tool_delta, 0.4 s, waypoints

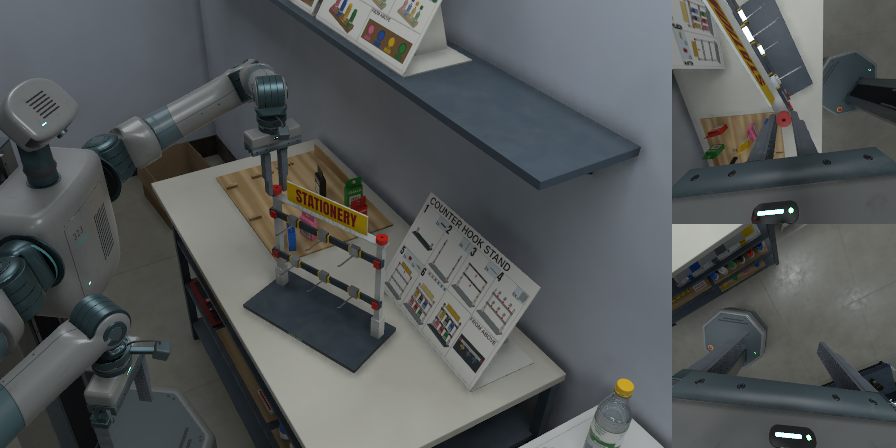R -363 985 723, 0 100 0, -12 0 -99, 128. L -151 911 1372, 0 100 0, -85 0 -52, 27. Base. Camera 1999, 0 60 80, 100 0 0

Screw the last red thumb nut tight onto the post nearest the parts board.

R501500500 L501499502500500500515 B500500500
